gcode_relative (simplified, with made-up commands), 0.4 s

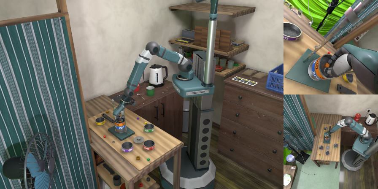R 622 180 116, -5 -6 -100, 94 35 -7, 9, tips 15 29 124, 16 63 126, 7 43 65. Base. Camera 659 1692 1116, -13 -88 -46, -98 17 -5

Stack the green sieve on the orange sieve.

G91 G1 X-11.1 Y-1.0 Z34.3 A0.1 B0.0 C0.6 S9.4
M100 (index) -1.0 0.6 0.0
M100 (middle) 0.0 0.2 3.0
